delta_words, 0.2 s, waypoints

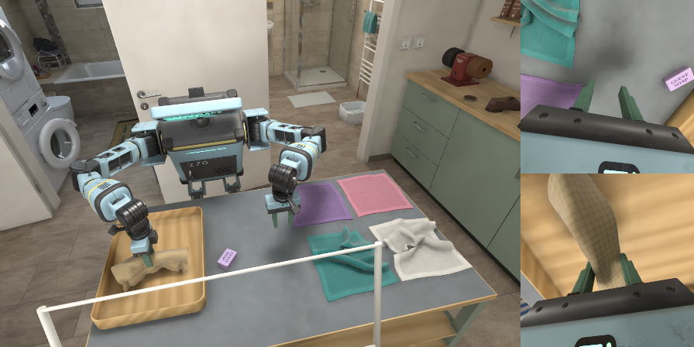R -412 829 650, 0 100 0, -18 0 98, 43. L 47 777 746, 1 100 1, -98 1 -19, 44. Base. Camera 910, -3 60 80, 100 4 0

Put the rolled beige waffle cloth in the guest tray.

R right 3 down 8 near 15 tipnear 1 close 4 L right 0 B500500500
